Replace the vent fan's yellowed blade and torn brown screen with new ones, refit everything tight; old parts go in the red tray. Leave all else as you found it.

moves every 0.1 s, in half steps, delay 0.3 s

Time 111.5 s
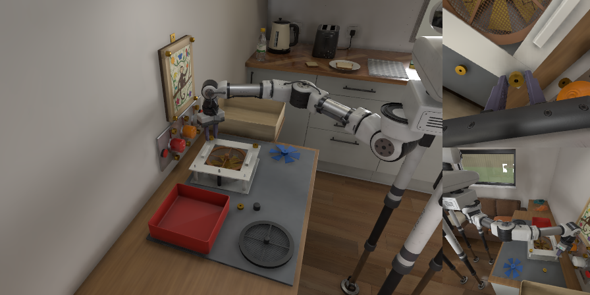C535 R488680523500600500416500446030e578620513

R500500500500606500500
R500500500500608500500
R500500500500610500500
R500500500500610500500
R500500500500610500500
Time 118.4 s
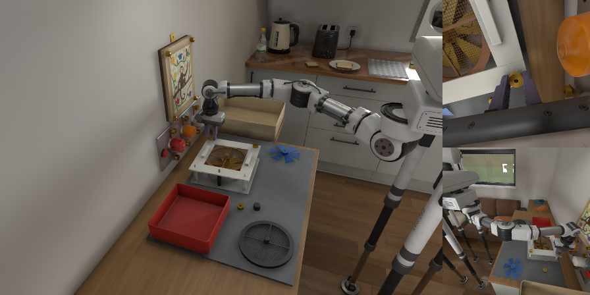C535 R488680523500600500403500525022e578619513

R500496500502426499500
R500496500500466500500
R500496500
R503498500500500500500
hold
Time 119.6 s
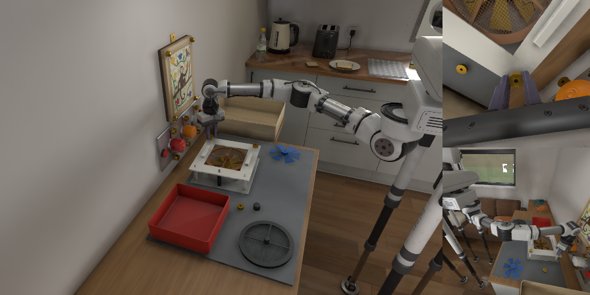C535 R488679523500600500416500446022e578620513

R609486525500550500500
R625498526499554498500
R629516525499554498500
R626534525499552498500
R610562522499552498500
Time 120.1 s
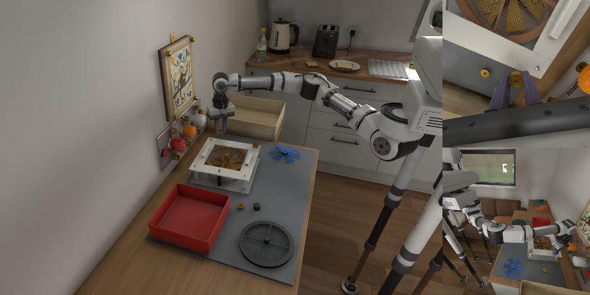C535 R501673526500600501405500468022e592614522

R584592518497552500500
R547600511498546501500e543546516
R519590506500536500500e516544508
R504564502500522500500e495532504
R500540500e498518501
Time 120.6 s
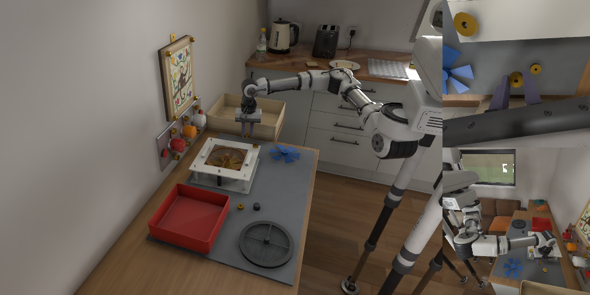C535 R530685532500600500401500515022e620615532

R500518500e498512501
hold
hold
hold
R500500500
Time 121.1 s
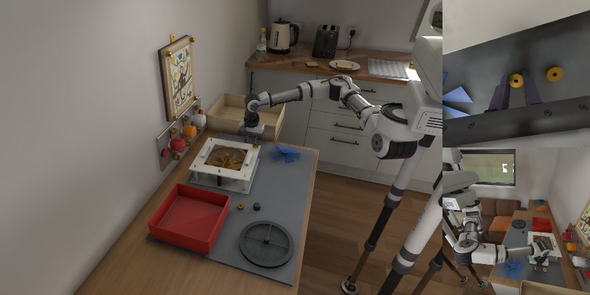C535 R533700533500600500405500532022e622623534

hold
hold
hold
R500500500500500500518
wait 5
R500496500
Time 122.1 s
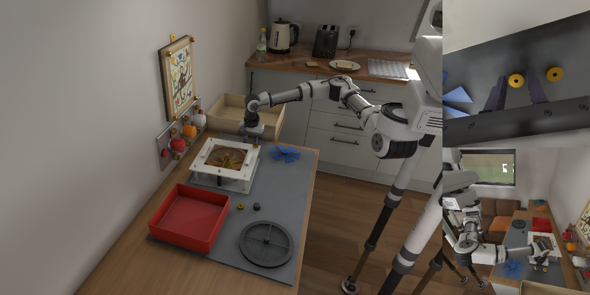C535 R533700533500600500405500532040e622623534

R500476500500502500500
R502450499500508500500
R502420499500518500500
R501406492500530500500
R504408468502536499500
R508424440502536499500
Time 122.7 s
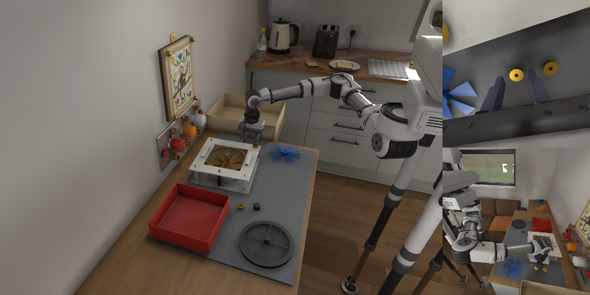C535 R533693533500600500407500536040e623620534

R511452416500536500500
R514478406498536501500
R512494417499536498500
R507498441499532498500
R502500469500520500500
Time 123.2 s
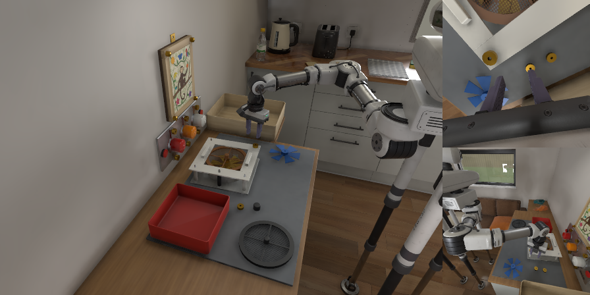C535 R535674519500600500422500563040e624607531

hold
hold
hold
hold
R497516500
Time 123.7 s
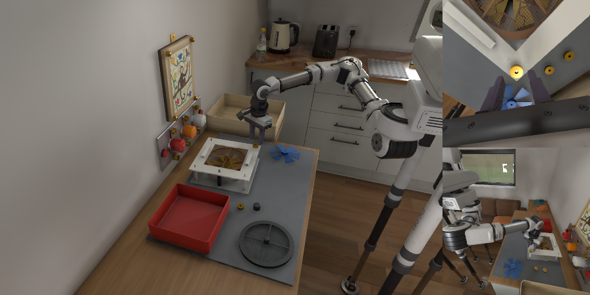C535 R536673509500600500435500576040e624603530

R494530499
R494538499
R497534500e495524506
R500520500
hold
hold
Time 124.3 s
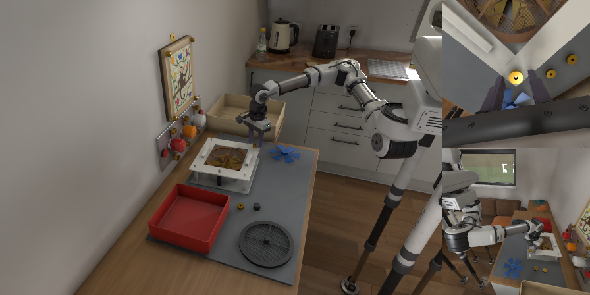C535 R535678509500600500435500576040e622605530

hold
R500500500500500500460
hold
hold
hold
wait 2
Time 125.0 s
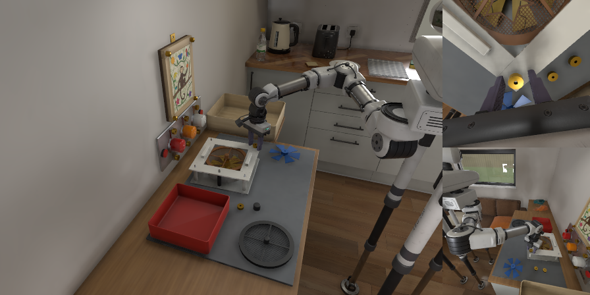C535 R535681509500600500435500576039e622608531

R498500501500476500500
R498500501500430500500
R500500503500396500500
R500500503500384500500
R498500504500380500500
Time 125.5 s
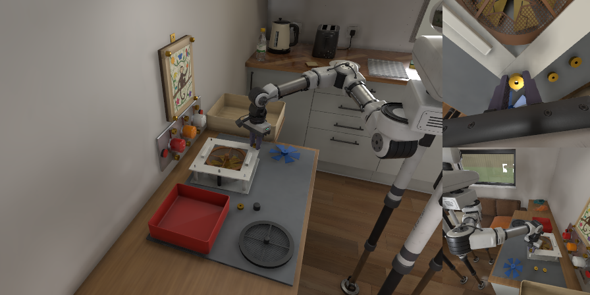C535 R535681508500600500431500572023e622608531

R498500504500380500500
R498500504500380500500
R496500505502382499500
R496500505502382499500
R495500504502380499500
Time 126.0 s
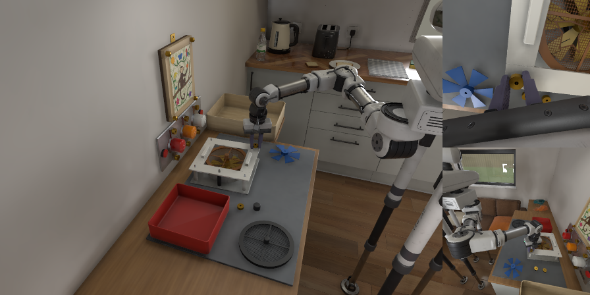C535 R536681508500600500402500482022e623612532

R496500501500380500500e497520502
R496500501500380500500
R494500499500380500500
R494500499500380500500
R494500499500380500500
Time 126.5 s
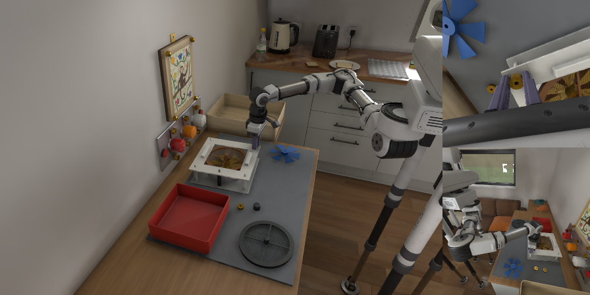C535 R536681509500600500467500405022e623616533

R495500496500380500500
R495500496500380500500
R495500496500380500500
R496498495500380500500
R496498495500380500500
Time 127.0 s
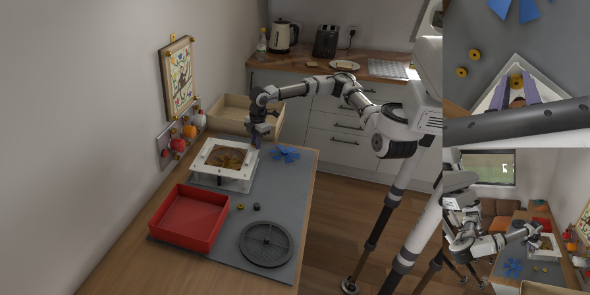C535 R536681509500600500566500425022e623620534

R498498494499380498500
R498498494499380498500
R500498493499380498500
R500498493500380497500
R501498494500380497500
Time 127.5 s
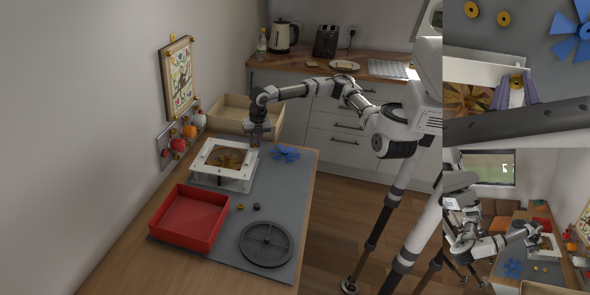C535 R535681509499600500598501521022e623622534

R501498494500380497500
R502498496500404497500
R502498496500450497500
hold
hold
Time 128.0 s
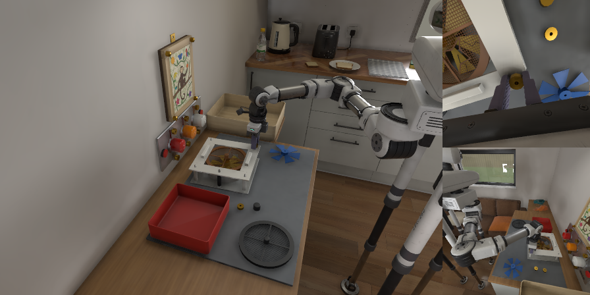C535 R535681509499600500530501595022e623624534

R500500500500500500500
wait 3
R500500500500500500510
R500500500500500500508
hold
hold
R500500500500502500500
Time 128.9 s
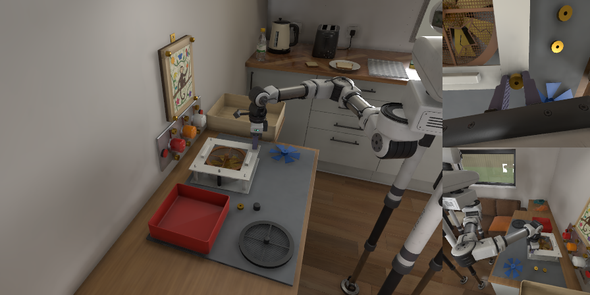C535 R535681509499600500509500600022e623624534

R502500499500536500500
R503498498500582500500
R502498499500610500500
R500500500500618500500
R500500500500618500500
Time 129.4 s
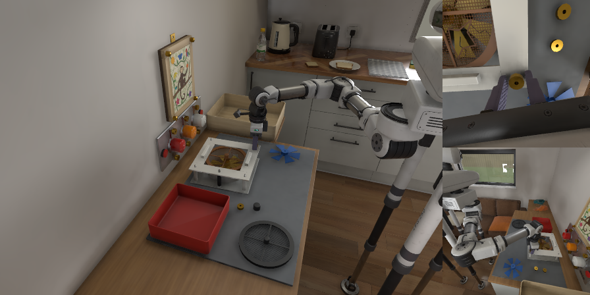C535 R535681509499600500518500598030e623624534

R500500500498618501500
R500500500498618501500
R500500500500618500500e500496500
R500500500501618502500
R500500500501618502500
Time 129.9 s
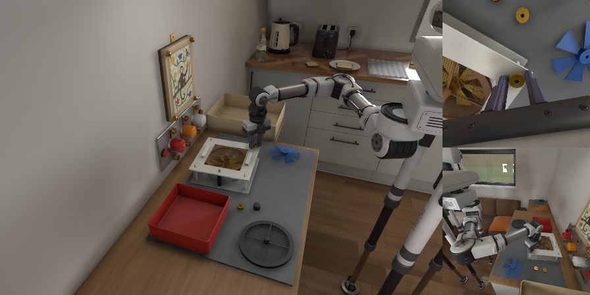C535 R535681509500600500593500536030e623621534

R500500500500618500500
R499500498500618500500
R500500500501618502500
R500500500501618502500
R500500500500618503500
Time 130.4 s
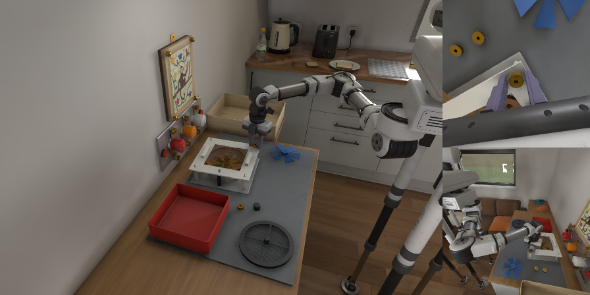C535 R535681509500600500577500436030e623619533

R500500500498618501500
R501500502500618500500
R500500500500618500500e498488497
R499500498501618502500
R500500500501618502500
